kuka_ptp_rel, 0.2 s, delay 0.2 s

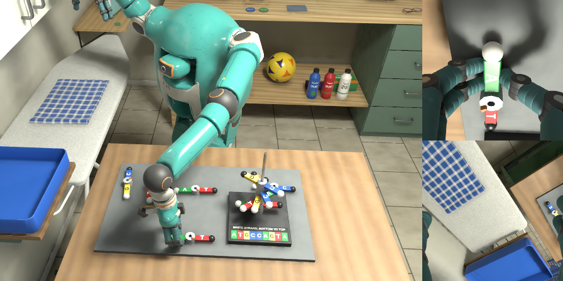R joints -9 147 64 89 -34 108 139, 313 -201 459, 0 0 -100, 0 100 0, 126, tips 0 -75 146, 12 74 147, -12 74 147. L joints 93 42 -92 29 -79 84 -143, 626 369 31, -8 14 -99, -86 -52 0, 12, tips 0 14 145, 12 -15 146, -12 -14 146. Torso joints 468. Base. Camera 1139 822 949, -64 -43 -64, -56 83 0

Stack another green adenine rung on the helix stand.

R: PTP_REL {A1 -0.05, A2 0.01, A3 -0.01, A4 -0.03, A5 -0.02, A6 -0.01, A7 -0.04}
L: PTP_REL {A1 2.70, A2 3.22, A3 0.19, A4 4.88, A5 0.26, A6 2.70, A7 4.87}
L: GRIP(0.0)
